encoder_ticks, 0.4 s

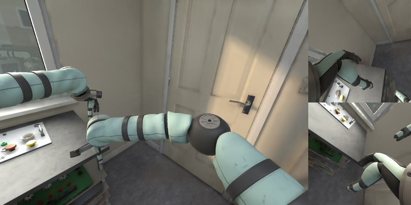R joints 115 22 -92 71 93 -65 80, 601 113 122, 0 1 -100, 93 36 0, 66, tips 12 0 104, 20 79 105, 5 78 105. L joints 124 43 -106 55 122 -66 54, 720 143 247, -1 -1 -100, -100 3 1, 66, tips 12 0 105, 20 -78 105, 6 -79 105. Torso joints 181. Base. Head -12 11. Camera 200 -19 515, 90 -20 -39, -20 -98 4
3355,2295,1000,2856,3110,1309,2958,66,12,0,104,20,79,105,5,78,105,3458,2538,838,2670,3441,1293,2662,66,12,0,105,20,-78,105,6,-79,105,181,0,0,2048,1914,2174

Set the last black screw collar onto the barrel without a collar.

3355,2295,1000,2856,3110,1309,2958,66,13,1,104,20,78,105,5,78,105,3458,2537,839,2670,3441,1292,2662,66,13,-1,105,20,-79,105,6,-79,105,181,107,-17,2103,1914,2174
